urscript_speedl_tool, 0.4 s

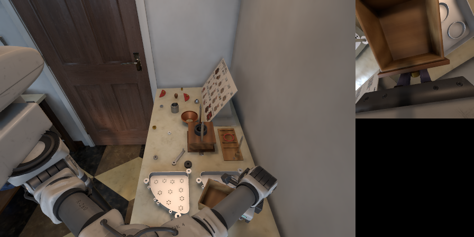R 185 673 239, -7 100 3, 48 1 88, 21. Base. Camera 786, -3 67 74, 100 5 0

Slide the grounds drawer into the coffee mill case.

speedl(in_tool([0.236, 0.024, -0.004, -0.07, 0.00, 1.01]), a=5)
rq_move(255)
set_base([0.000, 0.000, 0.000])
